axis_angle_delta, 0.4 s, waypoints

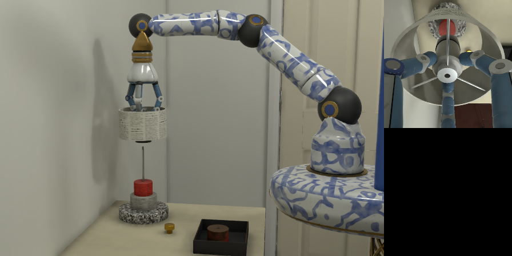R 611 53 315, 0 0 -100, -95 31 0, 37, tips 0 -26 146, 21 13 146, -25 15 146. Base. Camera -10 1356 489, 33 -93 -15, -94 -34 0

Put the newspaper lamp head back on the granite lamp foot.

position: 0.1 0.0 -0.7; gripper: 2.3; thumb: 0.0 2.1 -1.0; index: -2.4 -1.4 -1.4; middle: 2.7 -1.6 -1.5
